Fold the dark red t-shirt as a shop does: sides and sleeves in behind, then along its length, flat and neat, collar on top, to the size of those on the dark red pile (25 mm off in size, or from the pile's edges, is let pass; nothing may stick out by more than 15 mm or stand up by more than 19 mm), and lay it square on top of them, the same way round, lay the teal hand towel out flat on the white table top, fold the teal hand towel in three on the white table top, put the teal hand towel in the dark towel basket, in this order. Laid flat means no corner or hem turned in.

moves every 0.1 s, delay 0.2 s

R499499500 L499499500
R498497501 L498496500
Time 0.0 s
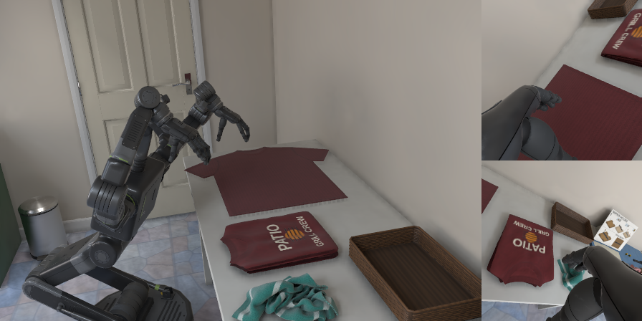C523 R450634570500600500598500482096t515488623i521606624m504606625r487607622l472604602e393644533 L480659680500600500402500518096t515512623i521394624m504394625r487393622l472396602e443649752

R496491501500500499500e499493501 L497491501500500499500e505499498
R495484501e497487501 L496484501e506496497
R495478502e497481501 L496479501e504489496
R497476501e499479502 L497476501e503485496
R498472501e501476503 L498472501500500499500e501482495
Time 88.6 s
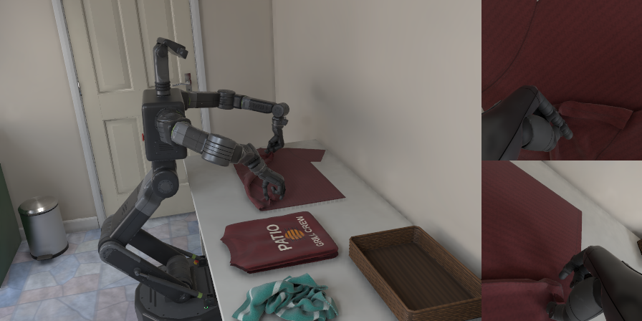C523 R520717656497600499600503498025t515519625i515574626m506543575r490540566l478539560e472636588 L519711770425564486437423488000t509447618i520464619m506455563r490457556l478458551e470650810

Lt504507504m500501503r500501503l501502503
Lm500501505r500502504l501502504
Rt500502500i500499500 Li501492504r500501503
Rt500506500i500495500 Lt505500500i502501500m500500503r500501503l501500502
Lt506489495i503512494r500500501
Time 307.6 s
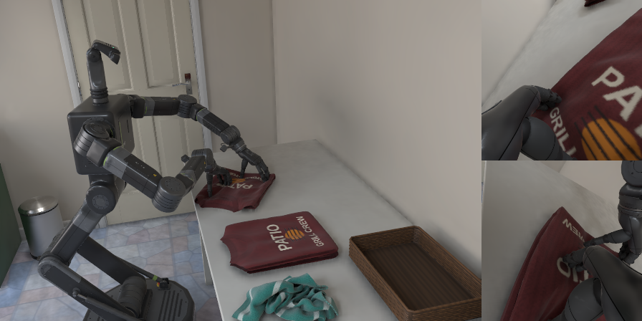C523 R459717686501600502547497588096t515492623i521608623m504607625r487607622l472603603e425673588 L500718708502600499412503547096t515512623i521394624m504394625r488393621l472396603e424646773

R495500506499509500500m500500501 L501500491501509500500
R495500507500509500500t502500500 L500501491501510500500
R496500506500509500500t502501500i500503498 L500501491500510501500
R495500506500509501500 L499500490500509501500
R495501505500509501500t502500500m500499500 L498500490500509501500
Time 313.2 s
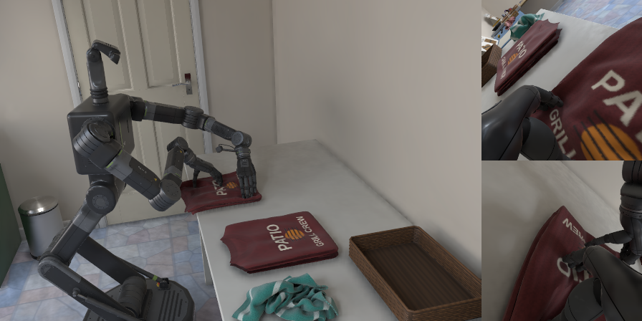C523 R447717700502600500600498509096t516492623i522608623m504606626r487607622l472603603e415690621 L488718677500600497491503600096t515512623i521403626m504394626r487393621l472396603e432655753

Ri500504498
Rm500498500 Li500501500
Rt501500500 Li500502501
hold
Rm499499500 Li500503501
Li500503501m500500501
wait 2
Rm500499500 Li500502500
Ri500503498 Li500501500
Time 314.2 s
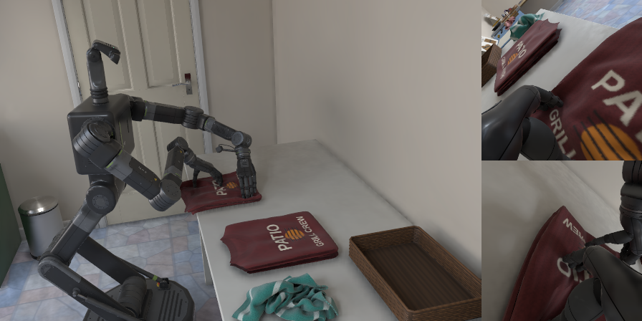C523 R447717700502600500600498509096t516492623i521608623m504606625r487607622l472603603e415690621 L488718677500600497491503600096t515512623i521404627m504394626r487393621l472396603e432655753

hold
Li500501500m501499500
Li500501500
Li501500500
Li500501500
hold
Rm501499501 Lm500499499
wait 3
Rt502500500
Li500502501
Rm500498500 Li500503501
Li500504501
Li500503501m500499501
Li500502500
Rt501501500
Li501501500
hold
R499501498500501500500 L498501500501501500500
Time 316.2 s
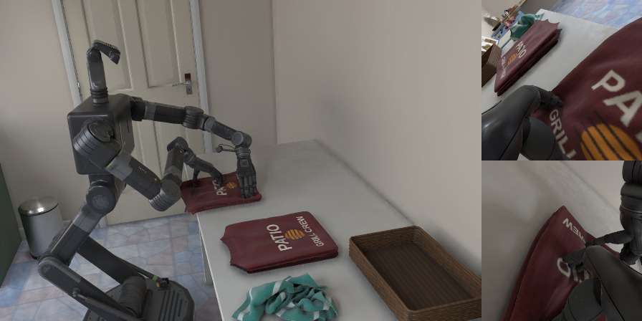C523 R447717700502600500600498509096t516492623i521608623m504606625r487607622l472603603e415690621 L488718677500600497491503600096t515512623i520404626m504394626r488393621l472396603e432655753

L498501498i500501500
R498500498500501500500m499499501 L497501497501502500500
R498500497500502500500 L497500495
R499501496500503501500 L496501493501503501500i500502500m500499499
R499501496500503501500 L495501492501503501500i500502501
R499501495500503500500m500499500 L495501491501503500500i500503501
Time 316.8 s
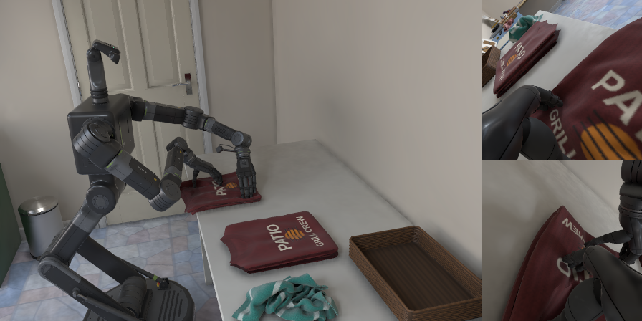C523 R447717700503600500600497507096t517493623i521608623m504606626r487607622l472603603e414690621 L488718676500600497493503600096t515512623i521404626m504394626r488393621l472396603e433655752

R499500495499503500500 L495500492501503500500
R499501495499503501500 L495501492501504500500i501500500
R499501495500503501500 L495501492500504500500i501499500
R499501495500503500500t499500500 L495501491500503500500i501498499
R499500495500503500500 L496500492501503500500
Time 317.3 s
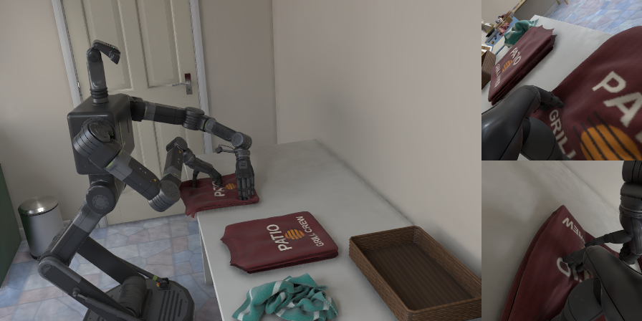C523 R447717698502600500600498503096t518493623i521608623m504606626r487607622l472603603e414691621 L486718673500600497498503600096t515512623i520405627m504394625r488393621l472396603e433655750

R499500496500503500500 L497500494501503500500i501498499m501498500
R499501496 L498501495
L498501496501501500500
Rt498500500m499500500 Li500501500
Li500501501m500499501
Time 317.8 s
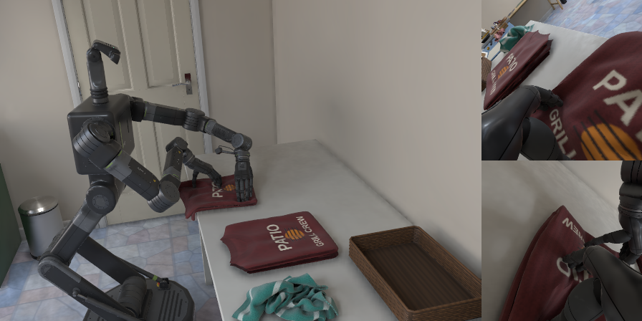C523 R447717697503600500600497498096t518493623i521608623m504606626r487607622l472603603e413691621 L485718670500600497502503600096t515512623i521403626m504393625r488393621l472396603e434656747

Li500502501
hold
Rm500500499 Li500502500m499499500
Ri501503498 L498501499
R499499498t498501500 L498499499
R499494498e505496501 L499495499m500499499
R499488499m500500501e510491501 L499489499
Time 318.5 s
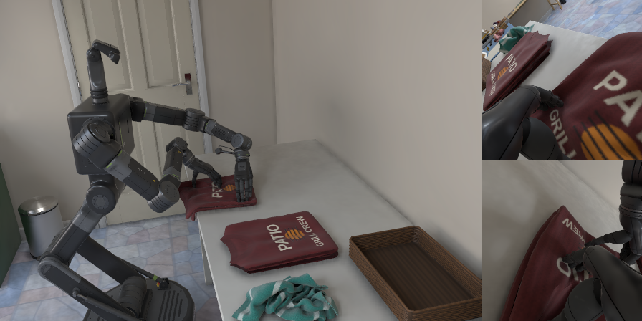C523 R447717697503600500600497498096t517492623i521608623m504606625r487607622l472603603e413691621 L485718670500600497502503600096t515512623i521404626m504394626r488393621l472396603e434656747

R499482499t499500500i500504498e515486501 L499482499
R499478499t500497501i499500500e518482500 L499476501500498499500i500494499
R500476496500499499500t500496500i499499500e520480497 L499473505499492499500i500490498
R500476493500498497500e519479492 L500472511497487499500i500490498m500501500
R500478489500497497500t500498500e517481488 L500473519496485499500
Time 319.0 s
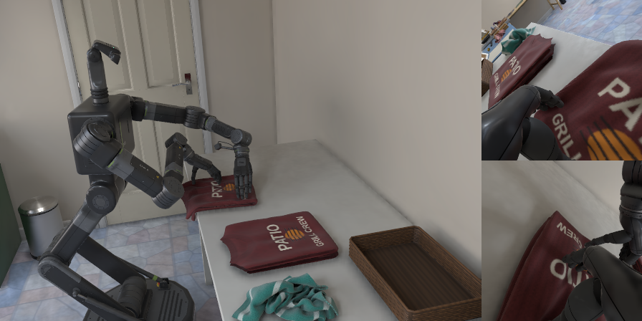C523 R447711696503600500600497498096t515492623i521607624m504606625r487607622l472603603e419686621 L485711670500600498502502600096t515512623i521404626m504393625r488393621l472396603e435653749

R500480486500497497500t500498500e512486486 L500473525497484499500
R501482482500497497500 L500475530497484499500
R501483480500497497500 L501477532497484499500
R501484479500497497500 L500480532497484499500
R502486478500497497500 L499482530497484499500
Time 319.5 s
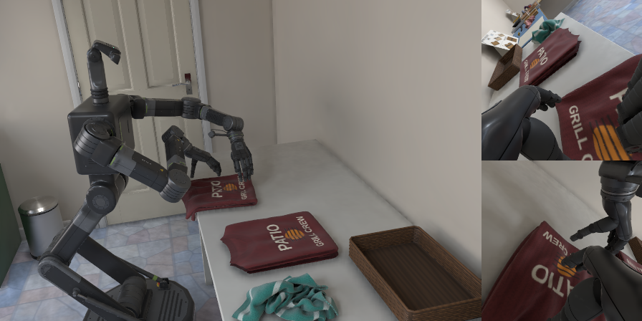C523 R448700691508600500600492503096t514488623i521602625m504606625r487607622l472603603e426678615 L485698680503600493475508597096t515512623i521394624m504394625r488393621l472396603e429645765

R502488479500498496500 L498487526497484499500
R502489480500498496500 L497490522497484499500e483489522
R502490481500498496500 L495492518497484498500e483490520
R504491481500498496500 L494493516498484498500
R506491480500498496500 L493495515498484498500
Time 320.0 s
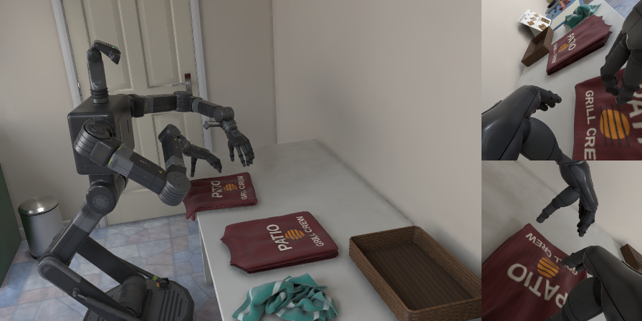C523 R450693679515599501599485508096t515488623i521602625m504606625r487607622l472603603e428675602 L484690697509599488446515583096t515512623i521394624m504394625r488393621l472396603e417639782

R507491480500498495500 L492494514498484497500
R508492481501498495500e499492476 L491495513498484497500
R510492481501498495500e498491475 L490495513498484498500
R511493480500498496500 L489496512498484498500
R512493480500498496500 L488496510499484497500
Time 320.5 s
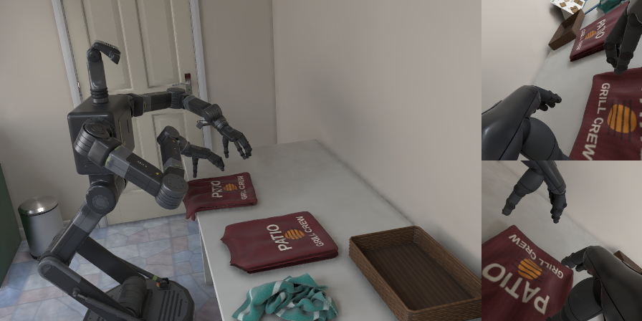C523 R454689671522597502597478511096t515488623i521602625m504606625r487607622l472603603e427673592 L481687704517598488427520566096t515512623i521394624m504394625r488393621l472396603e409639788

R513494479501498495500 L487497509499483497500
R514494479501498495500 L487497509498484497500
R515495479501498495500e487498476 L486497507498484497500
R515496480501499496500 L485497506498484498500
R514498481500499496500 L486498504498486498500
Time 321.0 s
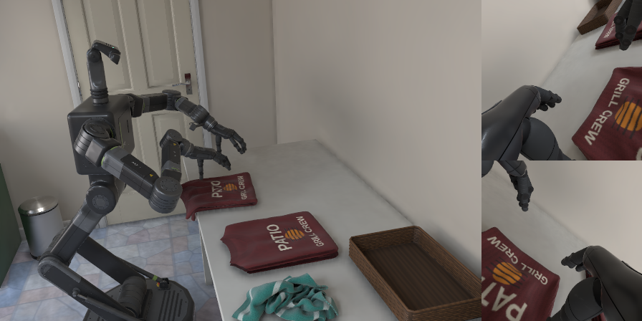C523 R461686661530595504594470514096t515488623i521602625m504606625r487607622l472603603e424669578 L476686710525596491413526541096t515512623i521394624m504394625r488393621l472396603e402642793

R512499483500499496500 L488499503499488498500
R509499487500499497500 L491499501499491498500
R506499492 L493498500499494499500
R503499496 L496499500
hold
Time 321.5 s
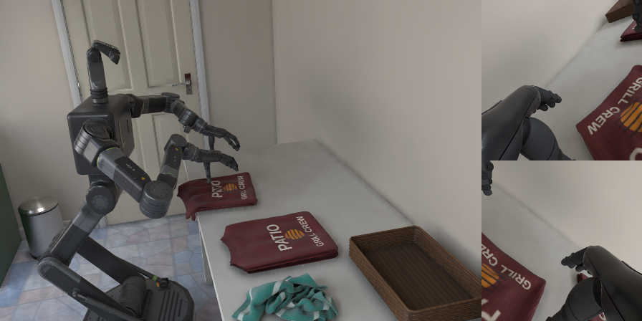C523 R469685652536593506592464516096t515488623i521602625m504606625r487607622l472603603e419668568 L469685712531595494407531518096t515512623i521394624m504394625r488393621l472396603e401646793

hold
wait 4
L499500499
hold
hold
hold
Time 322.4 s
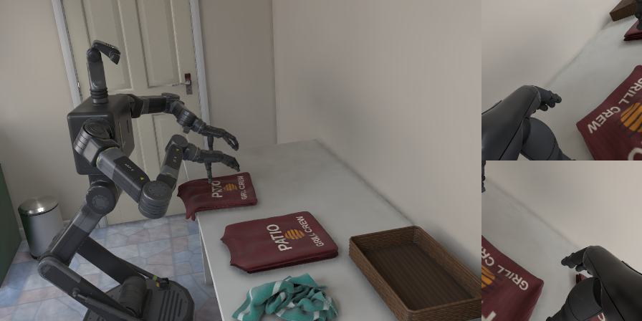C523 R470685651536593506592463516096t515488623i521602625m504606625r487607622l472603603e418667568 L469685712531595495406531516096t515512623i521394624m504394625r488393621l472396603e401646793

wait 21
B497499501
B488497505
B475493511
R495497499501499499500 B462490517
L494496498501500499500 B452487521
B444485525
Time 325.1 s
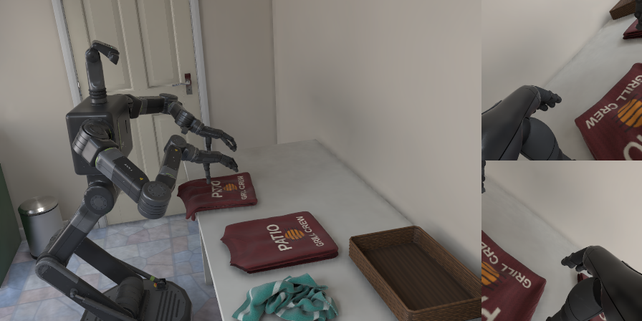C523 R466686652535593506592464518096t515488623i521602625m504606625r487607622l472603603e415667567 L464686713530595495406531515096t515512623i521394624m504394625r488393621l472396603e394646792

B440483527
B440483527
B441483526
B446485524
B453487521
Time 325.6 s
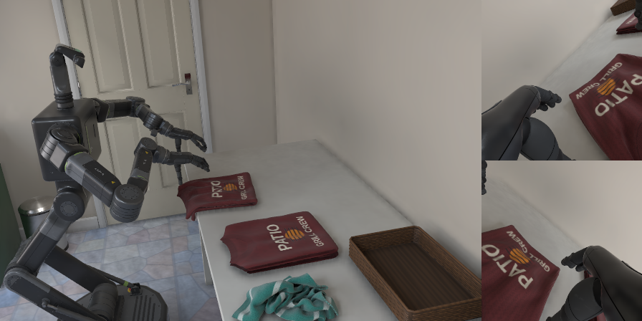C523 R437685653536593510589463526096t515488623i521602625m504606625r487607622l472603603e394667564 L429685713531595498405532506096t515512623i521394624m504394625r488393621l472396603e354646786

B464490517
R503501500 B475493511
B489497505
hold
hold
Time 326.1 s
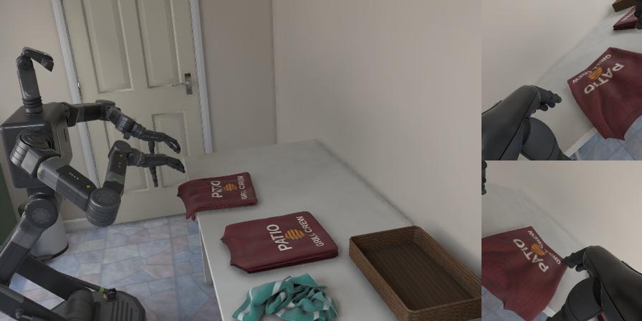C523 R414685652535593513587462533096t515488623i521602625m504606625r487607622l472603603e379667560 L403685711532595501405532500096t515512623i521394624m504394625r488393621l472396603e323646779

hold
hold
hold
hold
hold
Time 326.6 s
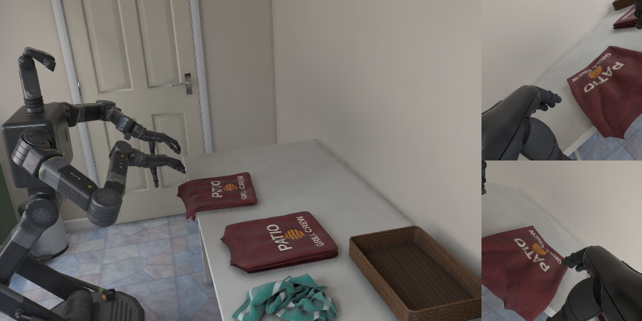C523 R415685652535593513587463533096t515488623i521602625m504606625r487607622l472603603e379667560 L404686712531595501405531500096t515512623i521394624m504394625r488393621l472396603e322646779

hold
hold
hold
hold
hold
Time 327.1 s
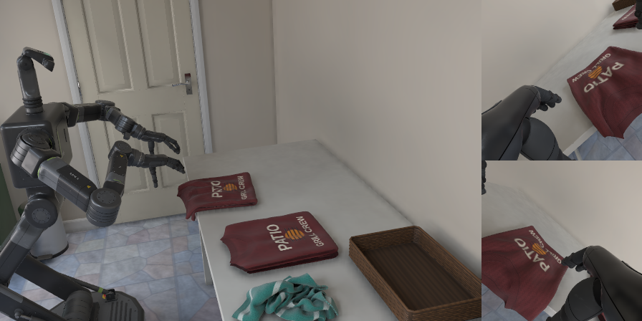C523 R415685652535593513587463533096t515488623i521602625m504606625r487607622l472603603e379667560 L403685712531595501405531500096t515512623i521394624m504394625r488393621l472396603e322646779

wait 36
R498502498501500498500 L498502498500500498500
R496505497501501496500 L497505497500499495500
R494510496502502493500 L495509495500498492500
R493514495503502490500 L494513493500498489500
R493517494504502488500 L493517492501498487500
R492519493504503486500 L493519491501497485500
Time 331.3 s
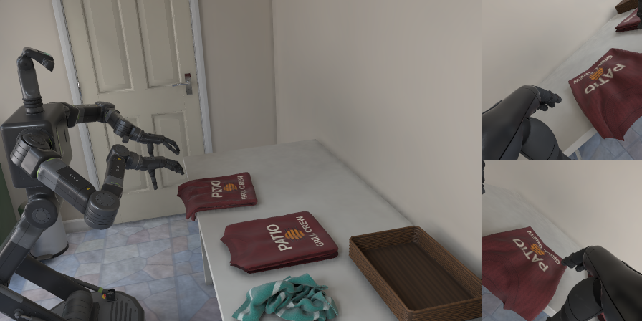C523 R414688651542590514585456530096t515488623i521602625m504606625r487607622l472603603e375672557 L402688711539592502408539498096t515512623i521394624m504394625r488393621l472396603e321651778

R493520493504503486500 L494520490500497484500
R494522493505503486500e480516493 L495521491500497484500
R495522494505503485500 L496521491500497484500
R496522495504503485500 L498522492501497484500e498527486
R498522495503503486500 L499522492501497484500e500525485
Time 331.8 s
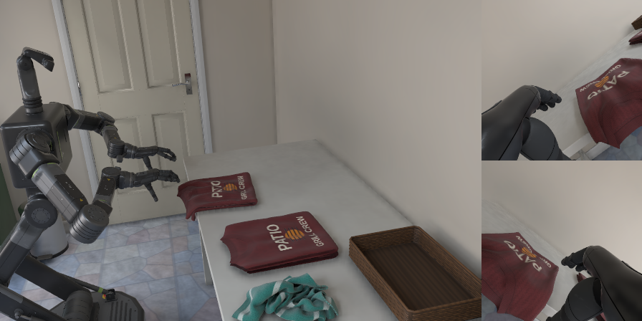C523 R411697648561577518574437523096t515488623i521602625m504606625r487607622l472603603e366679554 L400697707560580505420560495096t515512623i521394624m504394625r488393621l472396603e318663774

R499523495503503486500 L500522492502497484500
R500524495503503486500 L500523492502497484500
R500524496503503486500 L500524492502497484500
R500524496503503485500 L499525492502497484500
R499523496503502486500 L500524492502498485500
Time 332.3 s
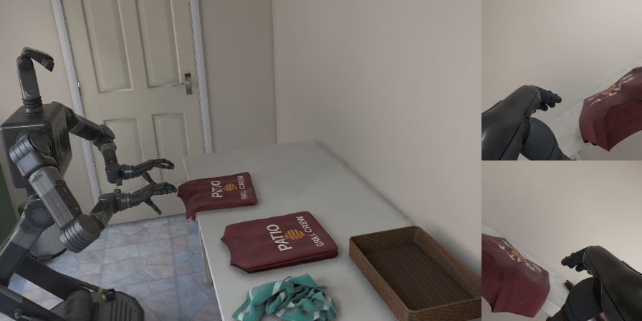C523 R411709645579558519556419514096t515488623i521602625m504606625r487607622l472603603e357687554 L401709703580560511441580493096t515512623i521394624m504394625r488393621l472396603e318677766

R499522496503502487500e496511514 L500522493502498487500
R500519497502502489500 L500519494502498488500
R500515498501502492500 L501515495501498491500
R500511498501502495500 L501510497501499494500
R500505499501501497500 L500505498500499497500
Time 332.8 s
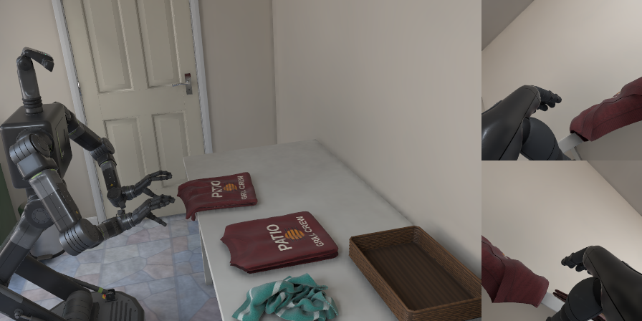C523 R411721643592535518534406507096t515488623i521602625m504606625r487607622l472603603e353694562 L401721699592535516466594494096t515512623i521394624m504394625r488393621l472396603e319691752

hold
hold
hold
hold
L501499501
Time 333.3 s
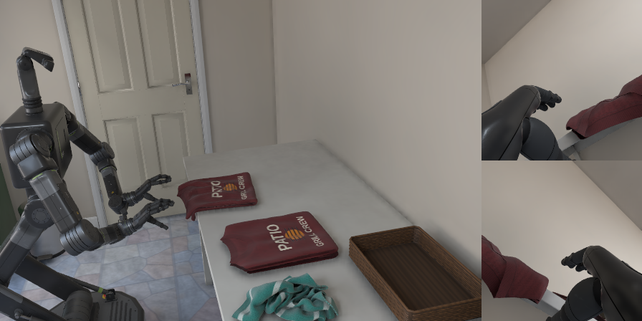C523 R411723643593531517530405505096t515488623i521602625m504606625r487607622l472603603e353695564 L401723698593531517470595494096t515512623i521394624m504394625r488393621l472396603e319693750

R501500500
L501499501
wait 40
R502500501500500499500 L501500501501500499500
R504500502500500497500 L503500501501500497500
R507501503501500495500 L505501502501500495500
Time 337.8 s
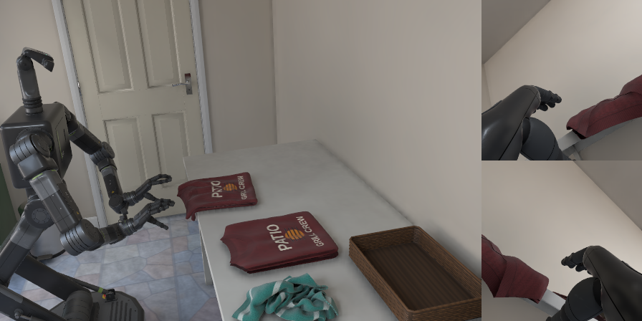C523 R411723643593531517530405505096t515488623i521602625m504606625r487607622l472603603e353695564 L401723699593531517469595494096t515512623i521394624m504394625r488393621l472396603e319692750

R509502504501500494500 L507502503501500494500
R511501505501500493500 L510502504501500492500
R513501504501500492500 L512502504501500491500
R515502504502500491500 L513501504501500491500e512502488
R516502504501500491500 L514501503502500492500
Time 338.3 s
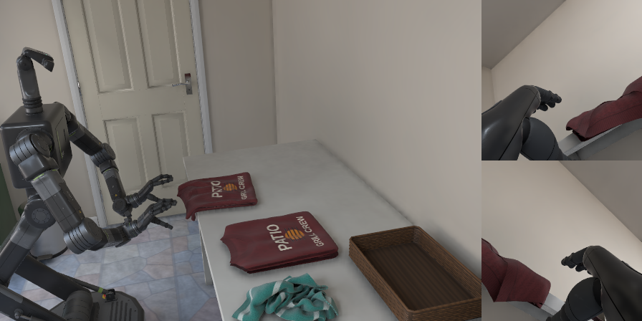C523 R415723645596522518522402504096t515488623i521602625m504606625r487607622l472603603e354697568 L404723700596522518479598496096t515512623i521394624m504394625r488393621l472396603e321694747

R517500504501500493500 L516501503502500493500
R517499503501500495500 L516500503501500494500
R518499503501500495500 L518499502500500495500
R519499502501500495500 L519499502500500496500
R518499503501500496500 L518499503501500497500
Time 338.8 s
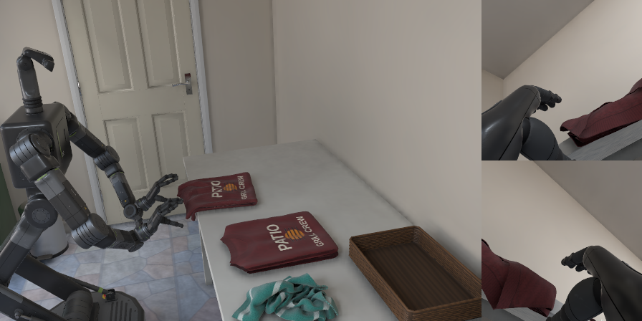C523 R425724647598507518507400501096t515488623i521602625m504606625r487607622l472603603e357698580 L413724702598506518494600499096t515512623i521394624m504394625r488393621l472396603e328695739

R516499503500500497500 L517498503501500497500
R513499502500500498500 L513498502501500497500
R509498501500500498500 L509498501
R504499500 L504499500
hold
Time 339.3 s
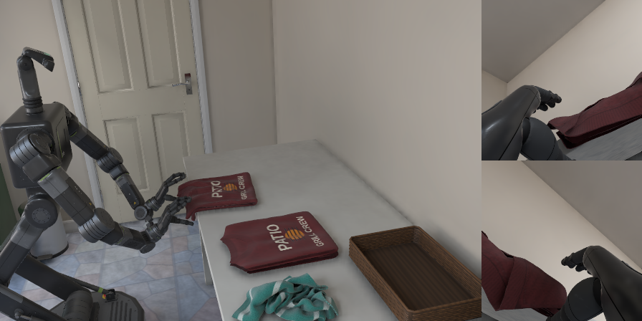C523 R433723649598501519501400500096t515488623i521602625m504606625r487607622l472603603e360697587 L422723704598500518500600501096t515512623i521394624m504394625r488393621l472396603e333695734

hold
L499499500
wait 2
R499499500
R498499500 L498499499
hold
L499499500
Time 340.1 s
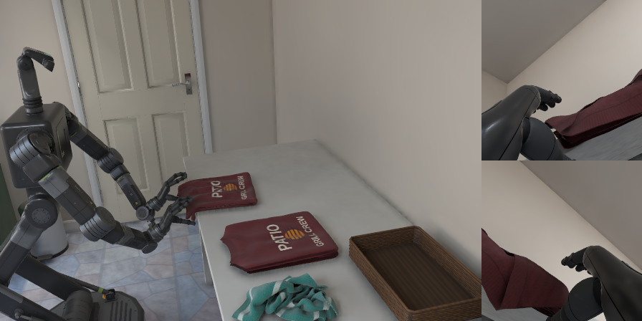C523 R434723649598500519500400501096t515488623i521602625m504606625r487607622l472603603e360697587 L422723704598500518500600500096t515512623i521394624m504394625r488393621l472396603e333695734

hold
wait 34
R502499500 L502499500500500499500
R505499500501500499500 L505499500500500498500
R506499500501500498500 L506499501500500498500
R506500501 L506499501500500498500
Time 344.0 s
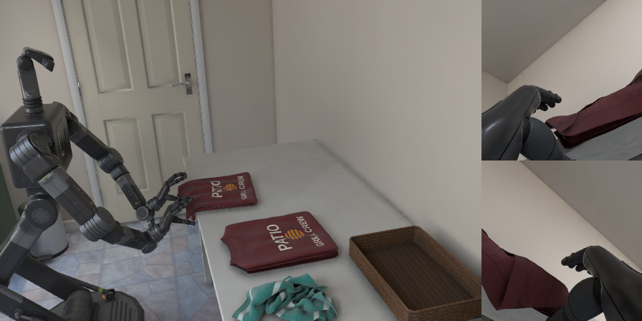C523 R434723649598500519500400501096t515488623i521602625m504606625r487607622l472603603e360697588 L422723704598500518500600500096t515512623i521394624m504394625r488393621l472396603e333695733

R505499501501500498500 L505499501
R505499501 L505499501500500498500
R503499500
hold
hold
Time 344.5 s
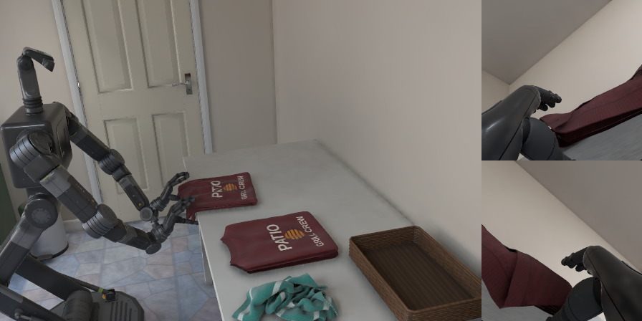C523 R437723650598497519497400499096t515488623i521602625m504606625r487607622l472603603e361697593 L426723705598496518504600501096t515512623i521394624m504394625r488393621l472396603e336696729

hold
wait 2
Rt500503501i500501500m500498500r500498500l500498501 Lt500494501i500501500m500502500r500502500l500501501
Rt500509501i500495500m500493500r500493500l500494503 Lt500487501i500507501m500508500r500508500l500505503
R499499500499501499500t500513501i500491500m500488500r500488500l500490505 Lt500483501i500512501m500513500r500512500l500509504
Rt500512501i500489500m500488500r500488500l500489504 L499500499500499501500t500485501i500514501m500513501r500512500l500508504
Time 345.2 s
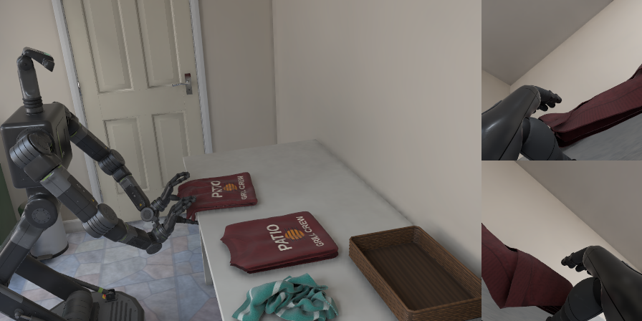C523 R438723650598497519497400499096t515489623i521602626m504605625r487605622l473601604e361697593 L426723705598496518504600501096t515509623i521396625m504395625r488394621l472397603e336696729

Rt500511500i501490500m500488500r500488500l500492502 Lt500493500i500512500m500513500r500512500l500508503
R499498500t500510500i501491500m500488500r500489500l500497501 L499499500t500494500i500510500m500511500r500511500l500508503
Rt501507500i500498500m500499500r500495500 Lt500491500i500502500m500501500r500506500l500506502
R498499499t501500500m500499500r500499500l500498500 Lt500498500i500501500m500501500r500501500l500505501
R498499499t500501500i500500499m500499500r500497500l500496500 L498499499t500496500i500503500m500502500r500502500
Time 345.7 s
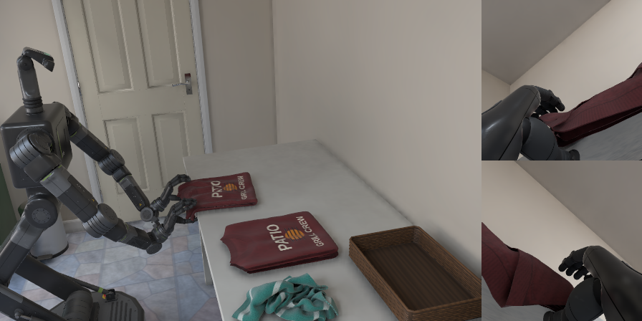C523 R437723650598496518496400500062t515509625i521585626m504586625r487586622l473589609e361697593 L426723705598497519503600501060t515490624i521415626m504415625r488414621l472411609e335696729

Rt500512499i500493499m500494499r500494500l500495500 Lt501489499i500509499m500506499
R498498500t500501500i500499500m500498500r500498500l499500500 L498499499t500501500i500500499m500501500
Rt500502500i500497500m500499500r500498500l500499500 L498498499t500504500i500499500m500501500
R498498499t500497500i500501500m500499500r500502500l500502500 Lt500506500
R497499499m500499500r500501500 L497498500
